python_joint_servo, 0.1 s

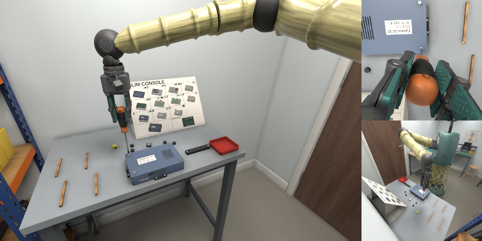R joints 110 35 63 87 108 77 -90, 840 -180 222, -1 0 -100, 69 72 -1, 31. Torso joints 665. Base. Camera 329 110 472, 57 -70 -44, -77 -63 1
arm.servo_j([1.927, 0.614, 1.107, 1.526, 1.885, 1.350, -1.573])
arm.gripper.move(0.031)
torso.move(0.665)
base.move(0.000, 0.000, 0.000)

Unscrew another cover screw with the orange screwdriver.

arm.servo_j([1.957, 0.607, 1.063, 1.534, 1.907, 1.320, -1.124])
arm.gripper.move(0.022)
